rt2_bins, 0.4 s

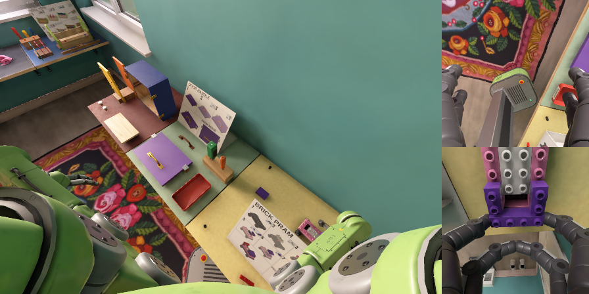R 208 -472 77, -17 -17 -97, 71 -71 0, 56, tips 18 -34 146, 18 38 146, -18 5 139, -18 -4 139. L 269 551 328, 0 0 -100, 90 -44 0, 126, tips 18 74 147, 18 -74 147, -18 -74 147, -18 74 147. Base. Camera 102 7 955, 56 4 -82, 8 -100 0

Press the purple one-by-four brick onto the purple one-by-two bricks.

0 128 128 129 128 128 128 147 127 95 142 128 174 150 128 147 141 128 109 140 128 128 128 128 128 128 0 128 128 128 128 128 128 128 128 128 128 128 128 128 128 128
